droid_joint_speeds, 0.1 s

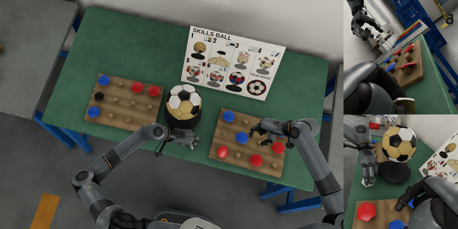R joints 37 77 -34 103 119 -67 -20, 521 -239 950, -33 26 -91, 61 79 0, 24, tips 16 19 124, 26 74 125, 6 44 75, -13 40 67. L joints 31 50 -54 88 -63 41 102, 493 27 810, 6 -36 -93, -13 92 -36, 0, tips 17 -40 123, 24 -56 124, 6 -55 124, -14 -42 57. Torso joints 629. Base. Camera 103 66 2334, 32 5 -95, 14 -99 0

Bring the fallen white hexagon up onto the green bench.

[0.00, 0.00, 0.00, 0.00, 0.00, 0.00, 0.00, 0.76, 0.000, 0.000, 0.000, 0.000, 0.000, 0.000, 0.000, 0.000, 0.000, 0.000, 0.000, 0.000, 0.00, -0.02, -0.01, -0.02, 0.00, 0.00, -0.02, 1.00, 0.000, 0.000, 0.000, 0.000, 0.000, 0.000, 0.000, 0.000, 0.000, 0.000, 0.000, 0.000, 0.000, 0.000, 0.000, 0.00]
